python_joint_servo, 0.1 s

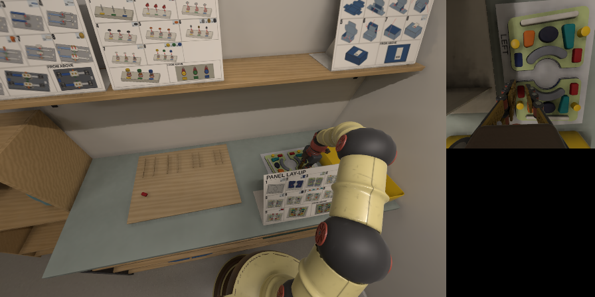R joints 15 33 30 72 0 45 -126, 679 -169 56, 0 0 -100, 93 36 1, 22. Torso joints 257. Base. Camera 56 204 905, 63 12 -77, 19 -98 0
arm.servo_j([0.259, 0.581, 0.520, 1.254, 0.009, 0.777, -2.200])
arm.gripper.move(0.022)
torso.move(0.257)
base.move(0.000, 0.000, 0.000)

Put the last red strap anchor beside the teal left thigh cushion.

arm.servo_j([0.221, 0.521, 0.530, 1.305, 0.009, 0.778, -2.181])
